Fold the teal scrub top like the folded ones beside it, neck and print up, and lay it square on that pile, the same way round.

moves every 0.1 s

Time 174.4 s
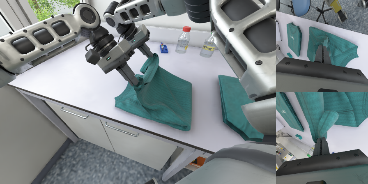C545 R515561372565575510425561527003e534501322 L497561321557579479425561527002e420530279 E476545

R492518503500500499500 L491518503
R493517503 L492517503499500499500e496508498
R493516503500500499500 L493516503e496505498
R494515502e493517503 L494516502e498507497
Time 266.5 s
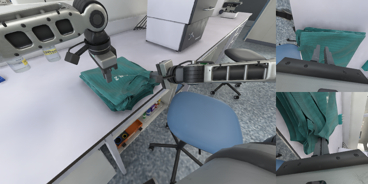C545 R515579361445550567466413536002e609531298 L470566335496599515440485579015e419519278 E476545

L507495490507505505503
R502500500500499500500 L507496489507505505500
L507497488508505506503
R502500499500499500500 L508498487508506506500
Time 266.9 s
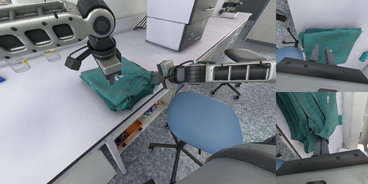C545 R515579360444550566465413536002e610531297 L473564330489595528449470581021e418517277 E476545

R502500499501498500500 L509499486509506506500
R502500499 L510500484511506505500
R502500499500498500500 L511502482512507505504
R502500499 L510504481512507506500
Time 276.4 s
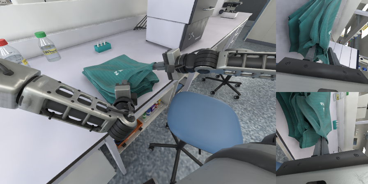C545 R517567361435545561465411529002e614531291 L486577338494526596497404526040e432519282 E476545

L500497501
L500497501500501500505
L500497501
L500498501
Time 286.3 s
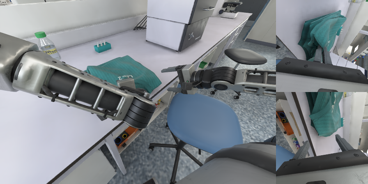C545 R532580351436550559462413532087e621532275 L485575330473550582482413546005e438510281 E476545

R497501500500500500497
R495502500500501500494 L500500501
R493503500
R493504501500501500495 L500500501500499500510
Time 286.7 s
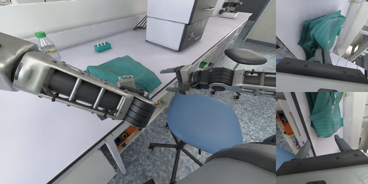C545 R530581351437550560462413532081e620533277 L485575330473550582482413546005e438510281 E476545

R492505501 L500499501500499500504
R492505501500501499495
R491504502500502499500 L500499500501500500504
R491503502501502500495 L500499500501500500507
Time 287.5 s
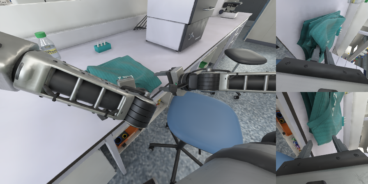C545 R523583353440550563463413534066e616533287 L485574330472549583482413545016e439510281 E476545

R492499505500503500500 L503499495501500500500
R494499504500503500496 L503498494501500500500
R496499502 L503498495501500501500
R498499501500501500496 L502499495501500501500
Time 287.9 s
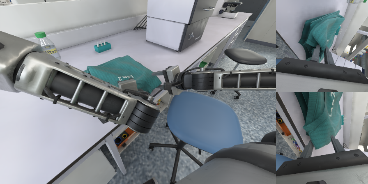C545 R520583355442550565464413535057e614531291 L486574328472547583482412544016e440510281 E476545

R499497500 L502500496
R500495500500500500497 L502500496501500500500
R500492501 L502500496
R499492500500500500497 L502500496
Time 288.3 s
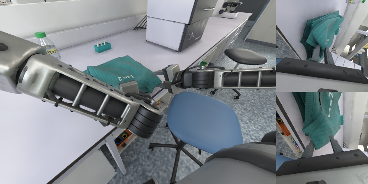C545 R520581355443550565465413535050e614531291 L487573326471546584482411543016e441510281 E476545

R499492500 L502499497
R500491500 L501499497
R500491500 L501499498501500501500
R500492500500500500496 L501500498
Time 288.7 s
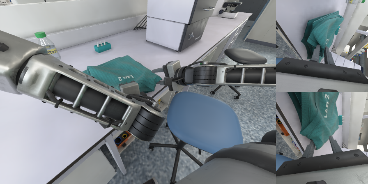C545 R520577355443550565465413535048e615531290 L487573325471546584483411542016e442510281 E476545

R500493501
R500495501 L501500499
R500497500 L501500499
hold
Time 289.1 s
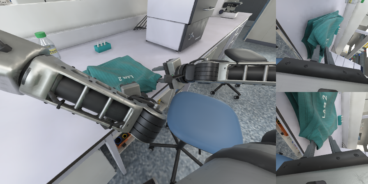C545 R520575355443550565465413536044e615531289 L488573324471545584483411542016e442510281 E476545

hold
hold
R499501501501500500496 L498500503
R499502503501500500492 L497501505
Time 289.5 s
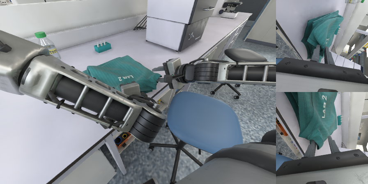C545 R520575356443549565465413535035e615531290 L487573325471545584483411542016e442510281 E476545

R499503503 L497501506
R500503502500500500494 L498501505
R500503501 L499500504
R500503501500500500490 L499500502500500500494
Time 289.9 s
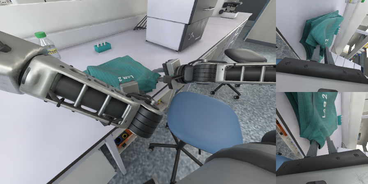C545 R520576357443549565465413535030e614531290 L487574327471545584483411542016e441511281 E476545

R500503500
R501503499500499500490 L500500500500500500497
R501503499
R502503499499500500495
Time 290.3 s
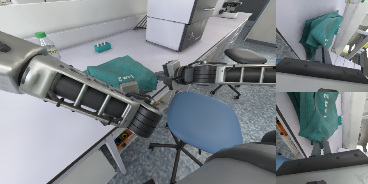C545 R520578356442549565465413534004e614531290 L486574327471545584483411542005e441511281 E476545

R502503498500500500495 L501500499
R502503497500500500500
hold
hold
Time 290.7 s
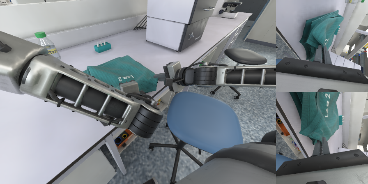C545 R521578356442550565465413535004e615532289 L487574327471545584483411542005e441511281 E476545

R500500500500500500490
hold
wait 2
R501497502 L500497501
R501493504 L500493501
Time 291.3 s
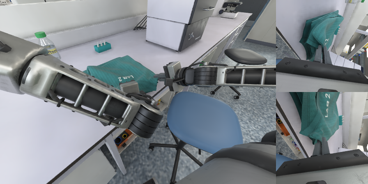C545 R521578356442550565465413535004e615532289 L487573327471545584483411542005e441510281 E476545

R501491505501499501500 L500490501e500491498
R501490505501498501500 L499489501500499500500
R501489505 L500488502
R501488506501498501500 L499486503500498500500
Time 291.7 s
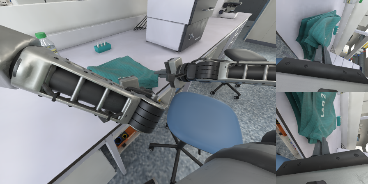C545 R521574358440548564465413533004e615532288 L487569328470545584483411542005e441508280 E476545

R501486507501498501500 L499485503
R500485507501498501500 L498484503500498500500
R499484508501497501500 L498483504
R499484508501497501500 L498483504501499500500
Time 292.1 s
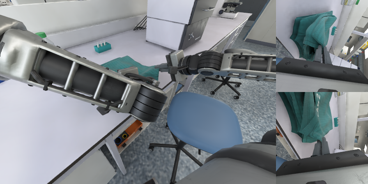C545 R521568361437547562465412531004e616531288 L486562329468545583481411542005e439505279 E476545

R499483508501497501500 L497482504501499500500
R498482508501498501500 L496481505502499501500
R497481508501499502500 L496479507
R496481508501500502500 L495480507502500501500
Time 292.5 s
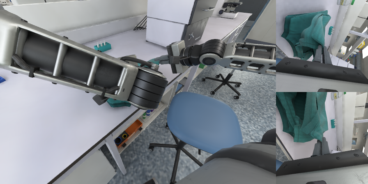C545 R520560364435545561466411529004e615530289 L485554331467544584482410540005e437501278 E476545

R495481509502500502500 L494479507e493487493
R494480509 L493479507502500501500
R492480509502500502500 L492478508
R491480510 L491479509502500501500
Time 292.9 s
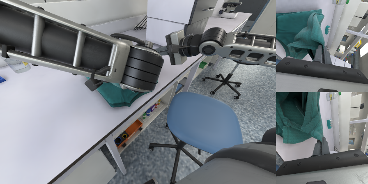C545 R518552368433542562468409527004e613529293 L482545334467541585483409538005e434496275 E476545

R490481511501500502500 L490479510
R489481510502500502500 L490480510502500501500
R489481510502500502500 L490480510502500501500
R490481510502500502500 L490480510502500501500
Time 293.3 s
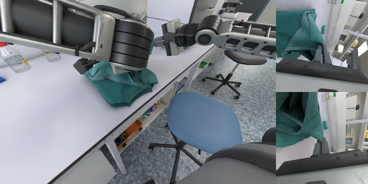C545 R513544373432539563470408525004e610526298 L477536339466539586484408535005e430493272 E476545

R490482511502500502500 L491482510502500500500
R490483510 L491484510502500501500
R490484510501500502500 L491484510502500501500
R491485511502500502500 L491485510503500501500e495494494
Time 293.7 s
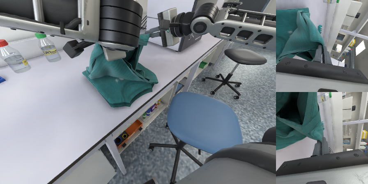C545 R509536377431536563472407523004e606523302 L473529343466536587485407533005e427491270 E476545

R491487510502500502500 L490486510e495494494
R491487510502500502500 L490487510502500501500
R491487510 L491488510502500501500
R491488509501500501500 L491489510
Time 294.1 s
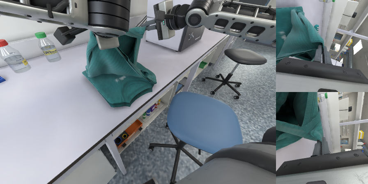C545 R505531382430533564474406521004e602520306 L469523348465533588486406530005e425490268 E476545

R493489509501500502500 L491490509502500501500
R493491509502501502500 L492491508
R493492508 L493492508
R494493507501500501500 L493493507501500500500
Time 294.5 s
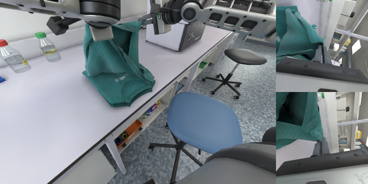C545 R501527385430531565476405519004e599519309 L466520352465531588487405528005e423489267 E476545

R495494505 L494494506502500501500
R496495505501500501500 L495495505
L497497503
R499499501 L499499501
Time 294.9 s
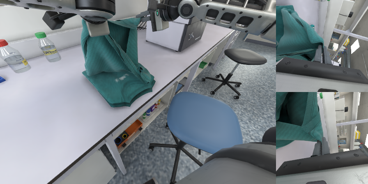C545 R500525387430529565477404519004e597518310 L464518354465529589488404527005e423489267 E476545

hold
hold
hold
hold
hold
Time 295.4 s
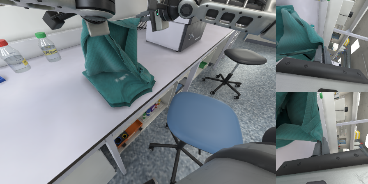C545 R500525387430529565477404519004e597518310 L464518354465529589488404527005e423490267 E476545

hold
hold
hold
hold
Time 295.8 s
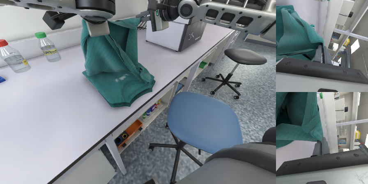C545 R500525387430529565477404519004e597518310 L464518354465529589488404527005e423490267 E476545

hold
hold
hold
hold
hold
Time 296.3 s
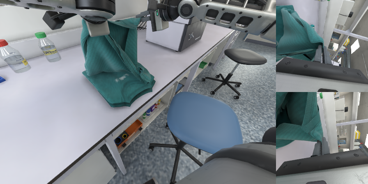C545 R500525387430529565477404519004e597518310 L464518354465529589488404527005e423490267 E476545

R502501498 L502501497
R504503495499500500500 L505503495499500500500
R506505494 L507505493
R507505493499500499500 L508505492499500499500
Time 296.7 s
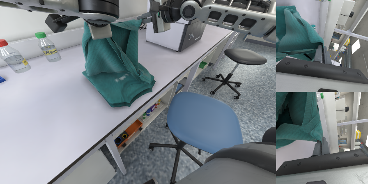C545 R501526386430530565477405520004e598519309 L466519352465530589487405528005e423489267 E476545

R507506492 L508506491
R507506491500499499500 L509507490499500500500
R508508491499499499500 L510509489499500500500e506498501
R508510490499500499500 L511510489499500499500e507498501
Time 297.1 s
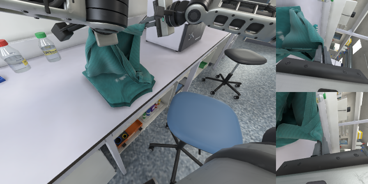C545 R504529382430532564475405520004e602521306 L469522348465532588487405529005e425489268 E476545

R509510490499500499500 L510511489498500499500
R509511490499500499500 L510511488
R509512489499500499500 L511512488498500499500
R510513489499500499500 L512514488
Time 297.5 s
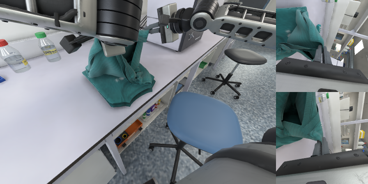C545 R509534377431534564474406522004e606523302 L474527342466535587485406532005e428490269 E476545

R510513489499500498500 L511515488498499499500
R509513489498499498500 L510516489
R509514489 L510517489498500500500
R510516489499500499500 L510518489498500500500
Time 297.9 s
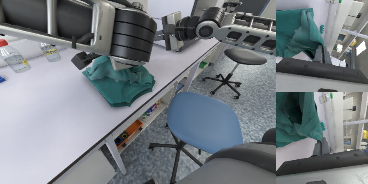C545 R513540372431537562472407524004e609526298 L479535337466537586484407534005e431492271 E476545

R511517488499500498500 L510519489498500499500
R511517488 L510521489
R510518488499500499500 L510522489498500499500e510506506
R510519489498500498500 L509522490e511506505
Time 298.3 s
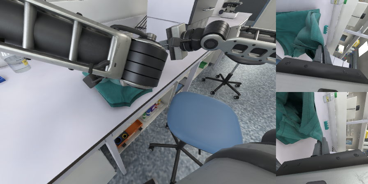C545 R517548367432539562470408525004e613529292 L483544333466540585483408536005e435495274 E476545

R510518490 L509522490498500499500
R508519491499500499500 L508522491
R507519492499500499500 L507522492498500499500
R505519493499500498500 L506522493
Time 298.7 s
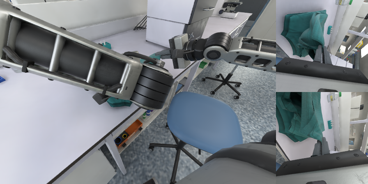C545 R521556363433542561468409527004e616531288 L486553329467543584482410539005e439499277 E476545

R504518496499500498500 L505521494498500500500
R502517498499500499500 L505520495
R501518499499500499500 L505519496499500499500
R500517499 L504519496
